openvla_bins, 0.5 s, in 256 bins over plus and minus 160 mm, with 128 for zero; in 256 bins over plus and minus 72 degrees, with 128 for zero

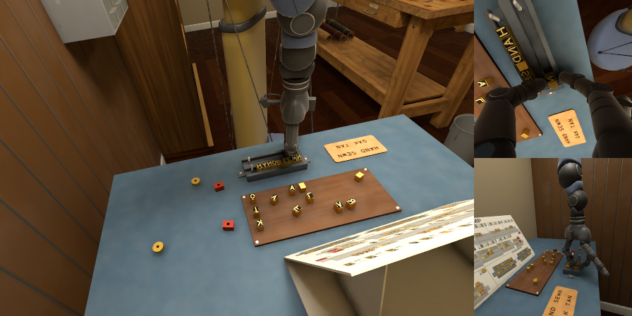R 157 -36 726, 10 73 68, 23 -68 69, 74, tips 0 -24 173, 15 20 178, -15 125 156. Base. Camera 528, -10 -73 -68

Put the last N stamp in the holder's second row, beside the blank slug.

128 127 127 128 128 128 137 128 132 130 128 127 128 128 128 128 128 128 128
